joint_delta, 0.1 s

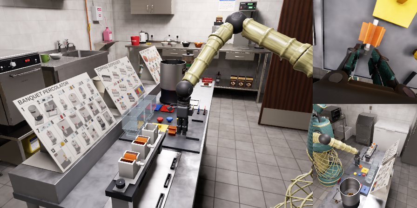R joints 120 32 35 107 -70 -49 60, 714 -195 49, -1 0 -100, -9 -100 0, 33. Torso joints 616. Base. Camera 642 829 614, 19 -91 -38, -98 -21 0

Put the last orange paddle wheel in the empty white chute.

R496497497499497507502500 B500500500
